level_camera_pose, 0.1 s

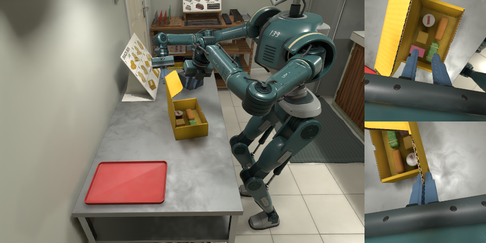R -105 568 1138, 9 82 -56, -99 3 -12, 2. L 21 502 957, -27 92 27, 94 19 29, 26. Base. Camera 1533, -2 58 81, 100 4 0
R474642534509582444401503488002 L505625489473592527594519529026 B500500500

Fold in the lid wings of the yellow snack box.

R474642534509582444401503488000 L507626476478589539595512527038
